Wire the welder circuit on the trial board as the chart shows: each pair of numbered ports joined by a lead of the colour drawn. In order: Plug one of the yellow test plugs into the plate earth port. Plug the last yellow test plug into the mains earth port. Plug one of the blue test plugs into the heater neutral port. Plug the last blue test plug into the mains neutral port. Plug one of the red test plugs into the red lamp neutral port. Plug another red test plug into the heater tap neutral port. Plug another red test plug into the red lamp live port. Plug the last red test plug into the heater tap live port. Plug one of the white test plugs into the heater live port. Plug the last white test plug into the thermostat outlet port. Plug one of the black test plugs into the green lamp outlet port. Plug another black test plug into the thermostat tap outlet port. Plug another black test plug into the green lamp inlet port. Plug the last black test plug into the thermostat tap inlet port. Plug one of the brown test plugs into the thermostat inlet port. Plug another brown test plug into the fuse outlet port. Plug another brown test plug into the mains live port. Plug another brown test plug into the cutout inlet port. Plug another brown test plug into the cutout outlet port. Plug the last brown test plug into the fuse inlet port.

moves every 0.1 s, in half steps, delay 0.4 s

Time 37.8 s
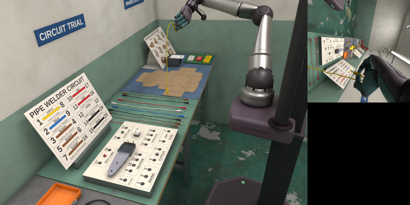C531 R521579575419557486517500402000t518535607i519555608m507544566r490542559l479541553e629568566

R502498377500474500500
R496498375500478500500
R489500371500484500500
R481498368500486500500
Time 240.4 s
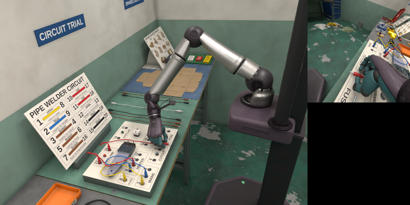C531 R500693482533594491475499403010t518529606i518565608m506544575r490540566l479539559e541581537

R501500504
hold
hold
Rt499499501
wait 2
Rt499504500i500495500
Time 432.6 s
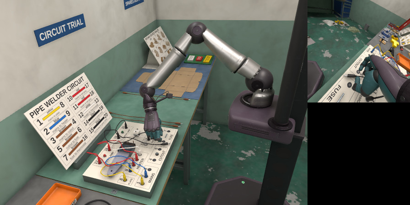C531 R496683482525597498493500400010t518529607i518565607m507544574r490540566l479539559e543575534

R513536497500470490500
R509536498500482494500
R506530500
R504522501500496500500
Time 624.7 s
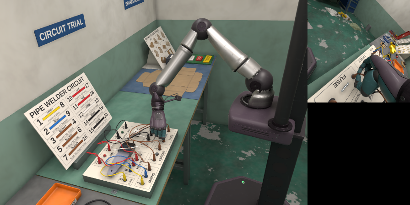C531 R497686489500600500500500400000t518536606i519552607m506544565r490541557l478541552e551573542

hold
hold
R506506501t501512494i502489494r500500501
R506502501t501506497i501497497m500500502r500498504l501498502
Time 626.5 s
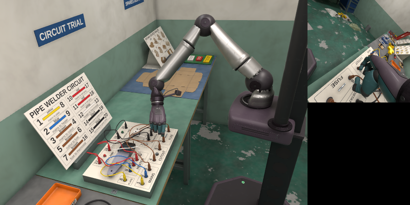C531 R497676488500600500500500400012t518528606i518566608m506544574r490540566l478540559e556566540

hold
hold
R502478500t499494500i499506500e509486488
R503456505t497485505i497517507
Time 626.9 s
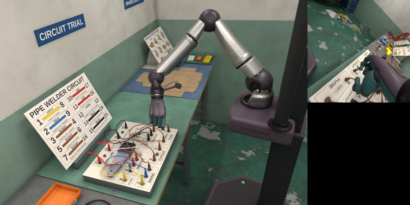C531 R498669488500600500500500400012t518528606i518566608m506544574r490540566l479539560e559562539

R511428521500502500500t496483509i498514507
R521414547500506498500i498511506
R534420577499510496500
R545438602500512494500t501498501
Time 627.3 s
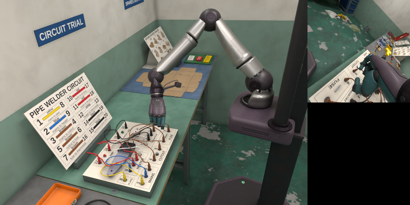C531 R497666488500600500500500400022t517521608i516573610m506544574r490540566l479539560e560561537

R550454615500514492500t500499501
R552460622500514492500t501500500
R554462623500514492500
R552464620500514492500
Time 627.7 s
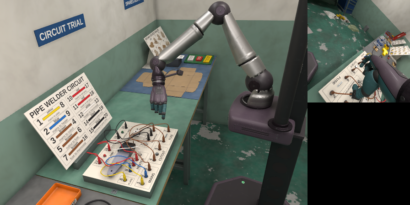C531 R502654499502600500495500400040t514510615i515584616m506544574r490540566l479539560e571554537

R546468604500512492500
R535474581500510494500
R523484549
R513492524
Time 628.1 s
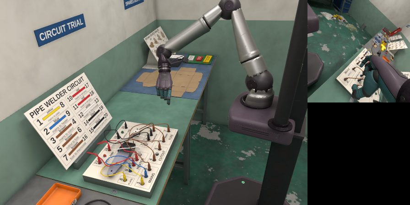C531 R510647519506600499487500401040t515510615i515584616m506544574r490540566l479539560e582550539

hold
hold
hold
hold
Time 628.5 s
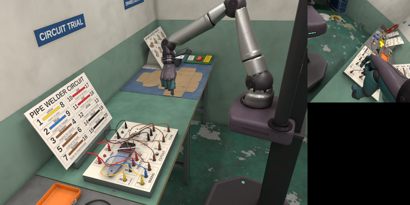C531 R515644529508600498483500402040t515510615i515584616m506544574r490540566l479539560e586549540

hold
hold
hold
hold
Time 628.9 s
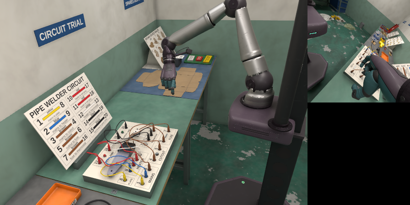C531 R515644530509600498483500402040t515510615i515584616m506544574r490540566l479539560e586549540

hold
hold
hold
hold
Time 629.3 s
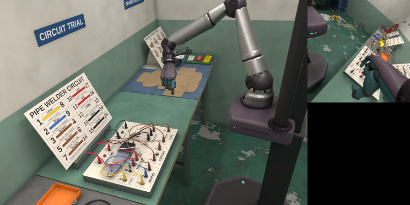C531 R515644529509600499483500401040t515510615i515584616m506544574r490540566l479539560e586549540

done
